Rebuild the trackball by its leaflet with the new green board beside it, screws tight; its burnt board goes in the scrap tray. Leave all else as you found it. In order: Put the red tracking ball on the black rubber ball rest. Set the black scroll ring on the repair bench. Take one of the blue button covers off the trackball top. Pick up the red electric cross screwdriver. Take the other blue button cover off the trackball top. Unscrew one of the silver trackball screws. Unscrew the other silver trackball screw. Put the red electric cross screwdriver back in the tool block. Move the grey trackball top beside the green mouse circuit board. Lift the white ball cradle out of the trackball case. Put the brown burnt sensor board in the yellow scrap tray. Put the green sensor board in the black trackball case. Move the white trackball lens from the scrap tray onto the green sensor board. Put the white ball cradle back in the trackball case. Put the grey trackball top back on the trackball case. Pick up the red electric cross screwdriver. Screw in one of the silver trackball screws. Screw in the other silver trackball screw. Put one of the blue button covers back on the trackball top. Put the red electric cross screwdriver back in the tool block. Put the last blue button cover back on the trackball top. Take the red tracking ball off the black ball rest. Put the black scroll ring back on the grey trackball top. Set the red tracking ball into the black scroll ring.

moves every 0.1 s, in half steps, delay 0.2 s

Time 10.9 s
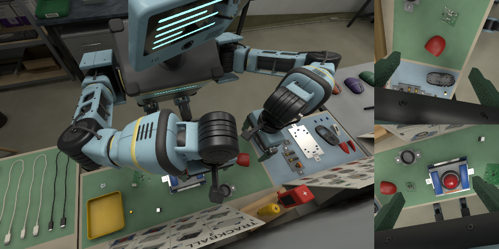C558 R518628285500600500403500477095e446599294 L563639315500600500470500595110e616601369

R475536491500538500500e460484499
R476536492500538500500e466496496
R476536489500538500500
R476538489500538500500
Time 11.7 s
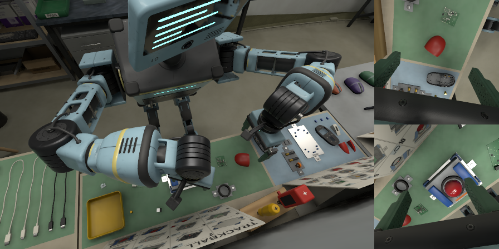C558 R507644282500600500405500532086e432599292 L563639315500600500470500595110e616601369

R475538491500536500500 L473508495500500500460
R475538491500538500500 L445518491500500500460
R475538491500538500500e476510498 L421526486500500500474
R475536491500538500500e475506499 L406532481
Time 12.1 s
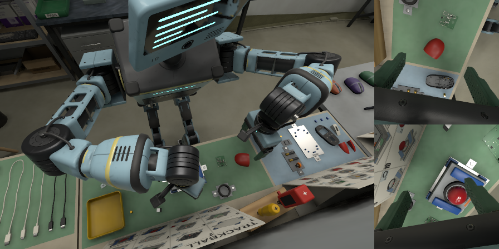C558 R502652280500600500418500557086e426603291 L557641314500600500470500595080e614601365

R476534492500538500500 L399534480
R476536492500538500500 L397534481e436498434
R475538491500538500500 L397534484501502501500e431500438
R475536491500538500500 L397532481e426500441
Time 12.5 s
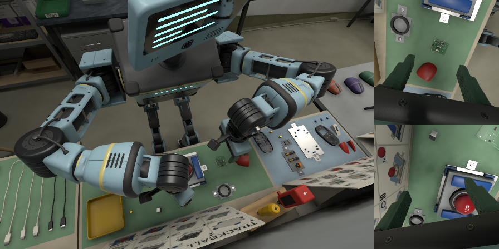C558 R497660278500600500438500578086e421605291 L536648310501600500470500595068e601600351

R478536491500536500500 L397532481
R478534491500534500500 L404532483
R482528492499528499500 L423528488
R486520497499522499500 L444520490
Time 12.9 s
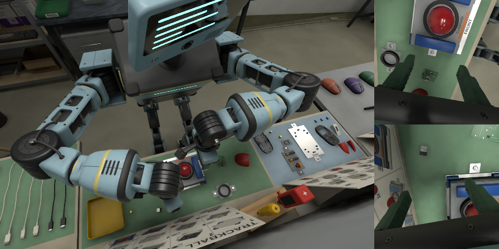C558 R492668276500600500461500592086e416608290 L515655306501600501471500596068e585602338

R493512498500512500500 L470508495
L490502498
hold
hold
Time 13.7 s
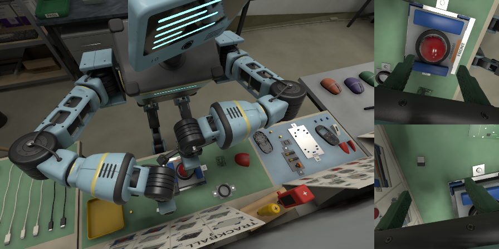C558 R490670275500600500471500596086e414610290 L507661303500600500471500596068e578605334

L496542493e499516496
L499554499e500526494
L500544500e502522496
L500524500
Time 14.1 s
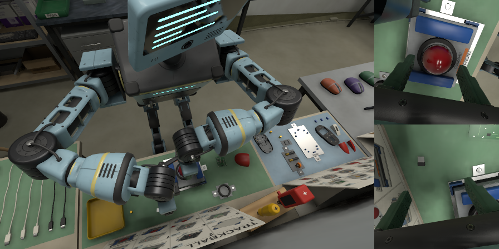C558 R490671275500600500471500596086e414610290 L506670301500600500471500596068e576609333

hold
hold
L501500499
L501500499500500500471
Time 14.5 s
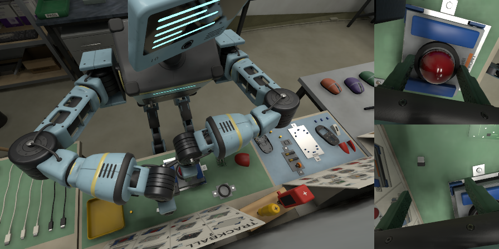C558 R490671275500600500471500596086e414610290 L506673301500600500471500596068e576611332

hold
hold
hold
hold
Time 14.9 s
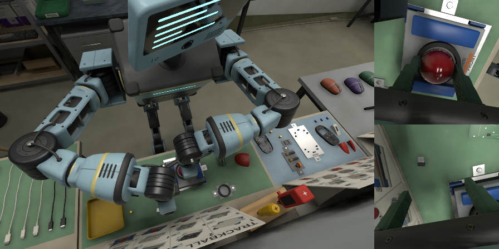C558 R490670275500600500471500596086e414610290 L506673301500600500471500596051e577611332

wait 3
L500486500
L503470500
L518460502
L539460504
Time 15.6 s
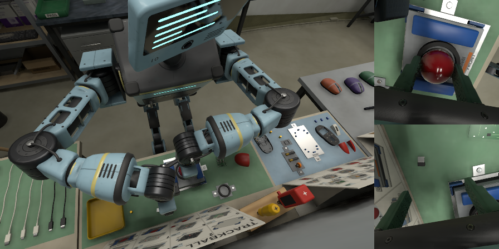C558 R490670275500600500471500596086e414610290 L506670301500600500471500596050e577609333

L571474502
L595490496e571496538
L601502476500500500500e565500537
L596504454
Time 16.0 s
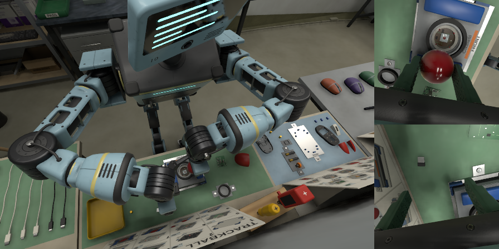C558 R490671275500600500471500596086e414610290 L520665301500600500471500596050e588607339

L587504438
L579504435
L564504443
L547504459
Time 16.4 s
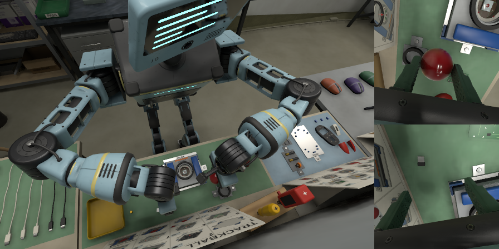C558 R490670275500600500471500596086e414610290 L539665290500600501471499596050e595610343

L523502478
hold
hold
hold
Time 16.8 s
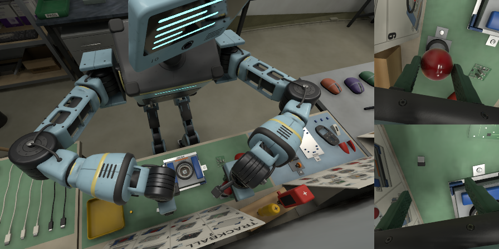C558 R490670275500600500471500596086e414610290 L546666284500600500471500596050e596611343

hold
L499516501e500502500
L497534503e501506499
L497538503e503514500
L499530501
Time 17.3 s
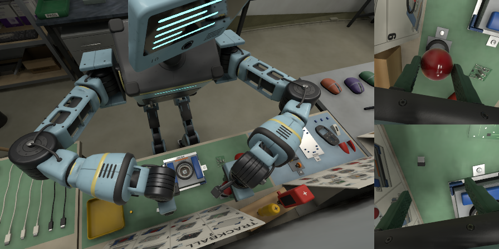C558 R490671275500600500471500596086e414610290 L545668284500600500471500596050e596612343

L500524500
L500516500
hold
hold
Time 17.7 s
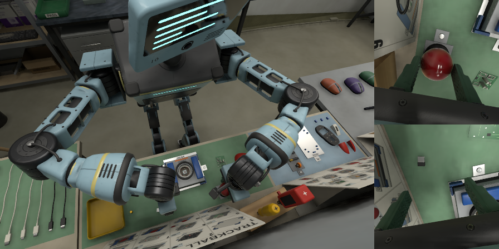C558 R490670275500600500471500596086e414610290 L545675285500600500471500596050e596615342

L500502500
hold
L500502500500500500514
hold
hold
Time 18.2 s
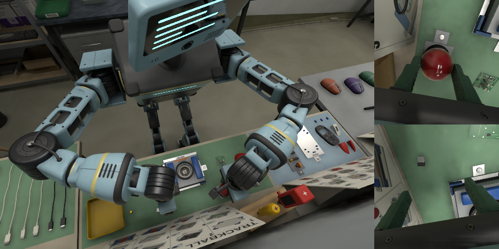C558 R490670275500600500471500596086e414610290 L545675285500600500471500596058e596615342

hold
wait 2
R512496519 L500484500
R526490542 L500470500
R539484562 L500462500
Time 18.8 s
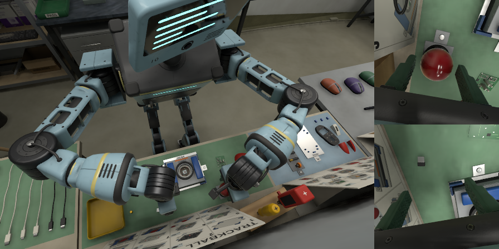C558 R491670277500600500471500596086e415610290 L545674285500600500471500596064e596615342

R546482572e542474501 L500460500500498500500
R550482577 L500454500500490500500
R547482574 L500446500500482500500
R538488561 L501432499500474500500
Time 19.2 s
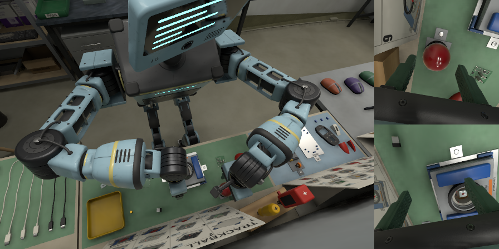C558 R500666291500600500471500596086e423605290 L545665285500600500468500595064e596610343

R526490542 L504422499501468499500e491458505
R512496522 L506420497500464500500e490454507
R504498507 L507426496500464500500e490460507
L511432498500464500500e490462507
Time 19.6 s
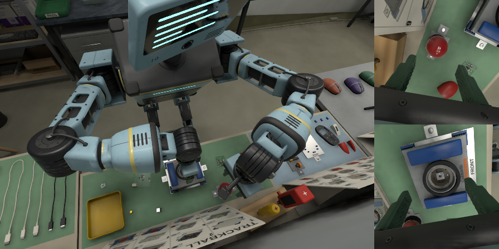C558 R506664301500600500471500596086e430603291 L546649284500600500447500585064e594602344

L513434496500464500506
L516442496501464501500
L520446495501464501500
L524448494501464499500
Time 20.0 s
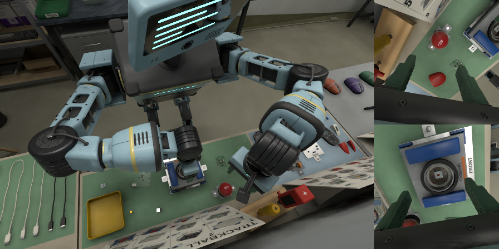C558 R506664301500600500471500596086e430603291 L548635284500600500426500568070e593595346

L530452491501464499500
L534460490500464500500
L539470489500464500500
L543480487500464500500e500486508
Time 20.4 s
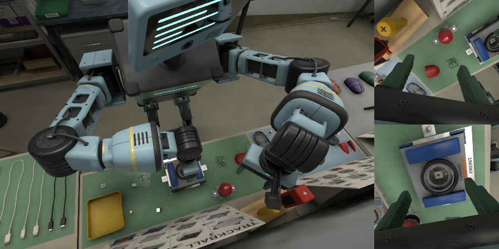C558 R506664301500600500471500596086e430603291 L555625282500600500411500545070e591591347

L546490487501464499500
L549496487501464499500
L551500488499464499500
L553502486499464499500
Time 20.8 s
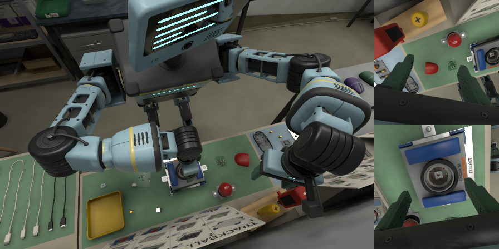C558 R506664301500600500471500596086e430603291 L564622280500600501402500520070e592589348

L550500486500464500500
L550500486500464500500
L550502486500464500500
L551502488501464499500
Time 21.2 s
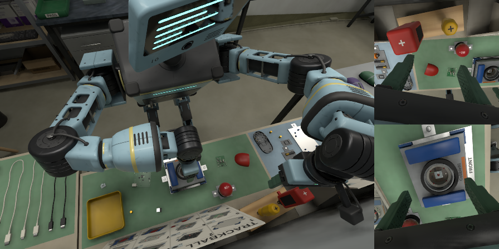C558 R506664301500600500471500596086e430603291 L575622277500600500400500493070e593590349

L549500487501466499500e492498494
L537500490500474500500e494496497
L526500492500482500500
L516502496500490500500
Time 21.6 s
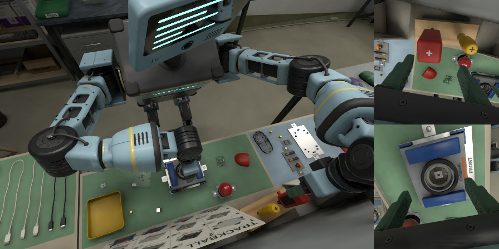C558 R506664301500600500471500596086e430603291 L585622274500600500405500469070e592591348

L504500499499496499500
L500500500
hold
R500502500
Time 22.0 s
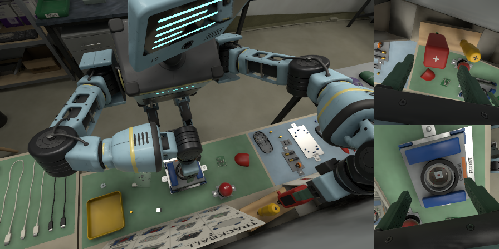C558 R506664301500600500471500596086e430603291 L587622274500600500407500464070e592591347

R499514501
R497526506
R496530507
R496530507
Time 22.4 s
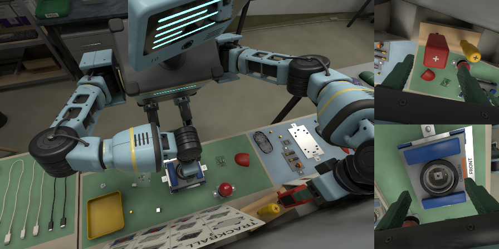C558 R506667302500600500471500596086e430605291 L587622274500600500407500464070e592591348

R497530503
R500530500
R500526500
R500518500
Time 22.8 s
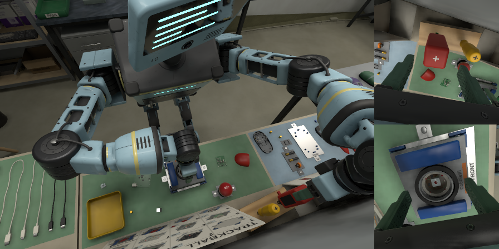C558 R505674302500600500471500596086e430608290 L587622274500600500407500464070e592591348

R500508500
hold
hold
R500500500500500500473
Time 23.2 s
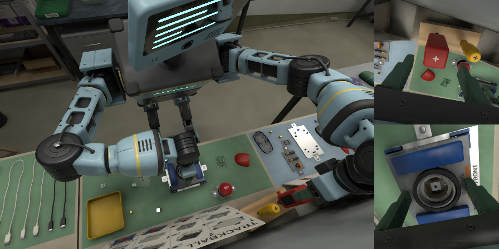C558 R505676302500600500471500596086e430609290 L587622274500600500407500464070e592591348

hold
hold
hold
hold
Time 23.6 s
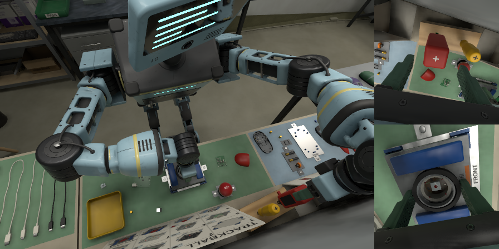C558 R505676302500600500471500596071e430609290 L587622274500600500407500464070e592591348

hold
R500488500
R497474500
R489460500
R475454499500502500500
R455460499500510500500e453470508
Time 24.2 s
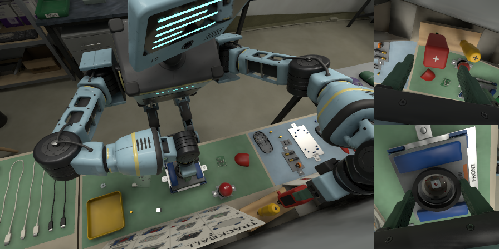C558 R504671302500600500471500596071e429607290 L587622274500600500407500464070e592591348

R438470498500520500500
R426482498501528501500
R419488496501532501500
R411494496501534501500
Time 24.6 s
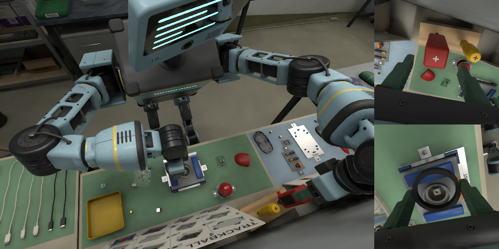C558 R492664302500600500483500599071e416602292 L587622274500600500407500464070e592591347

R403496495500534500500
R398498497500534500500e397506536
R398500497500534500500e399506545
R404506497501534501500
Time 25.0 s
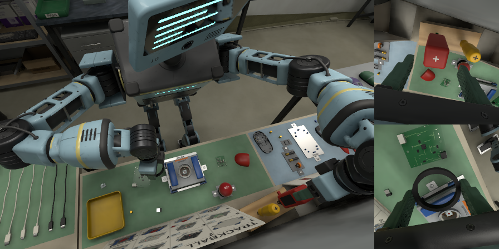C558 R472663301501600500509500600071e394604298 L587622274500600500407500464070e592591347

R408510496501536501500
R419516496501536501500
R431524496500532500500
R436544497499524501500
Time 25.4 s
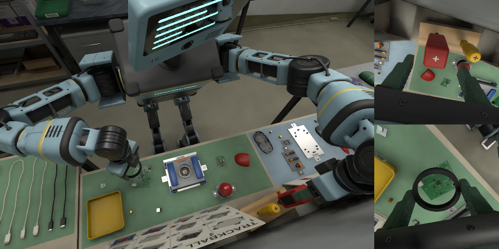C558 R452665300501600500535500594071e375609308 L587622274500600500407500464070e592591347

R442560497499514501500
R463560499500506500500
R486552500e491516508
R497542500500502500500
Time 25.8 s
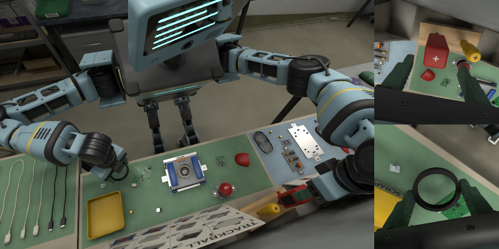C558 R441676300500600500546500589071e365616316 L587622274500600500407500464070e592591347

R500532500
R500524500
R500516500
R500510500
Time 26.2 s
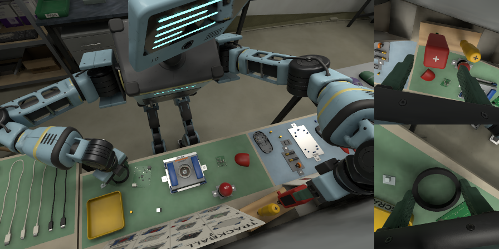C558 R440684300500600500547500588071e365618315 L587622274500600500407500464070e592591348

hold
hold
R500506500500500500513
hold
hold
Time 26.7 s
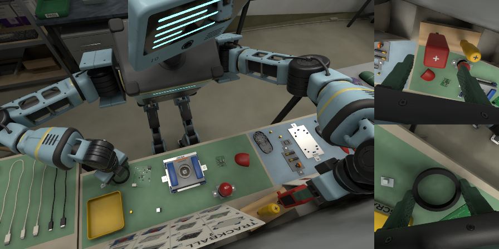C558 R440684300500600500547500588071e365619315 L587622274500600500407500464070e592591348

hold
hold
hold
R503490503
R503474503
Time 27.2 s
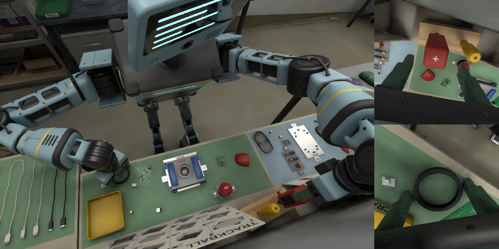C558 R440684299500600500547500588083e365619315 L587622274500600500407500464070e592591347

R504454499500496500500
R508446500500494500522
R528440501500488500500
R547442500500482500500e541462467
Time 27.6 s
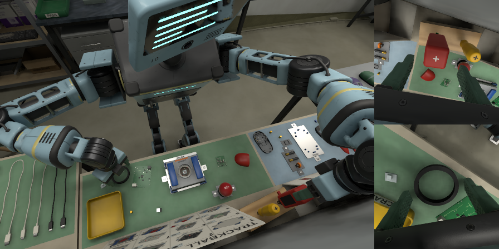C558 R441678300500600500545500589084e366616315 L587622274500600500407500464070e592591348

R559456499500476500500e555458459
R562472499500470500500
R569484501500466500500
R576492500500466500500
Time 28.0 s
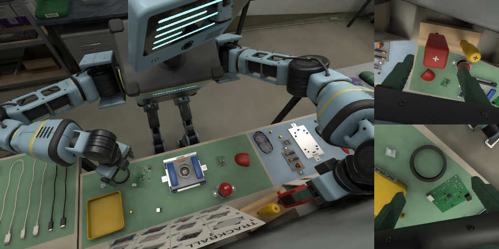C558 R451667300500600500532500595106e376608307 L587622274500600500407500464070e592591347

R585498500500466500500
R589500499500466500500e589484458
R591500500500466500500e592484463
R591498500500466500500e592490469
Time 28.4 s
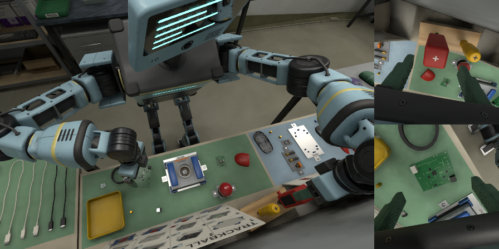C558 R468666300500600500506500600106e394605298 L587622274500600500407500464070e592591347

R588500500500468500500e589496475
R584502498499470499500e581498481
R567500498499476499500
R547500500500482500500
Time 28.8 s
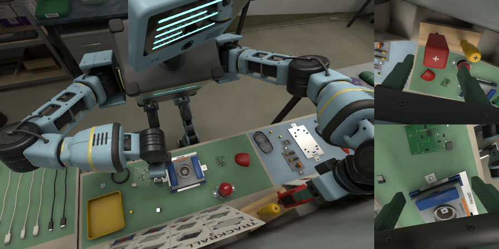C558 R487665300499600500482500598106e413603292 L587622274500600500407500464070e592591347

R525500501
hold
R500500500499500499500
hold
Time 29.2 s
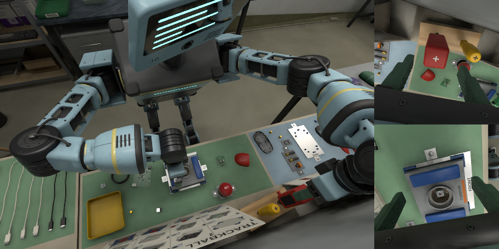C558 R496666300499600500471500596106e420604291 L587622274500600500407500464070e592591347

hold
hold
R499510499
R499522499500498500500
R500526500
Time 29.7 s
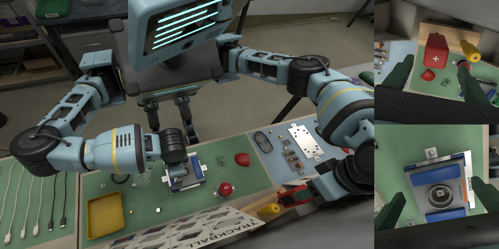C558 R496666299500600500471500596106e420604291 L587622274500600500407500464070e592591347

R500524500
R500530500
R500536500
R500530500
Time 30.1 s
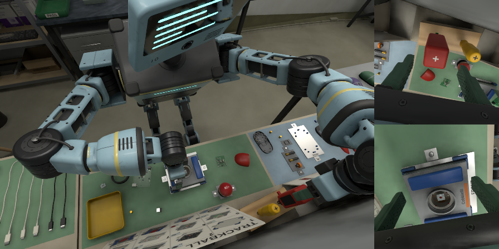C558 R496671299500600500470500596106e420607290 L587622274500600500407500464070e592591347

R500520500
hold
R500504500500500500473
hold
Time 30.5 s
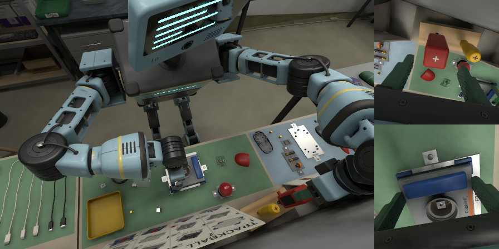C558 R496676299500600500470500595106e420610290 L587622274500600500407500464070e592591347

hold
hold
R499504499
hold
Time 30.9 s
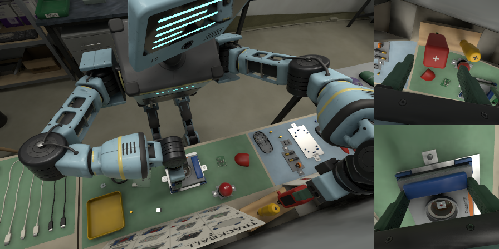C558 R496676299500600500470500595091e420610290 L587622274500600500407500464070e592591347

hold
R499506499498500507500
R499506499494500514500
R499506499494500520500
R499506499495500518500
R499496499495500510500e523484504
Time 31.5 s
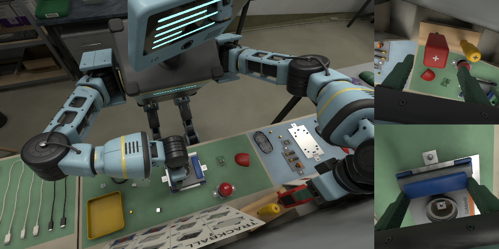C558 R496676299493600498470500595091e425608290 L587622274500600500407500464070e592591347

R499484499498500504500
R500484500
R500492500
hold
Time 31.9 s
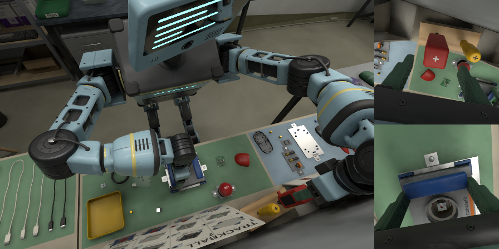C558 R496674299487599496470500595091e428605290 L587622274500600500407500464070e592591347

hold
hold
R500488500
R499478499
R492476488499504499500
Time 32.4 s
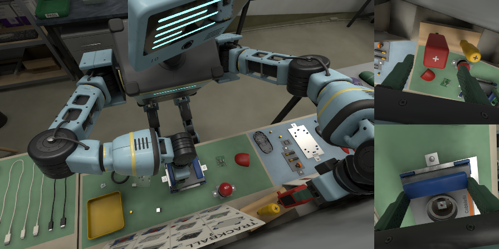C558 R495674299487599496470500595091e428605290 L587622274500600500407500464070e592591348

R481482477500510497500
R477488472500520494500
R475494471499530493500
R473498468497536491500
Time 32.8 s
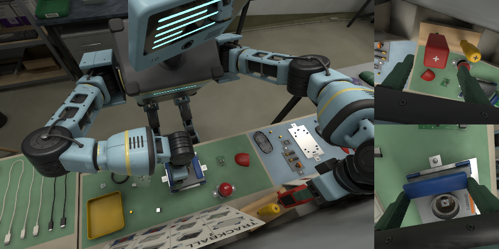C558 R493669296488599497475500597091e423604291 L587622274500600500407500464070e592591348

R471500464499536490500
R469502461499534490500
R466502458499534490500
R466500458499536490500e454502510
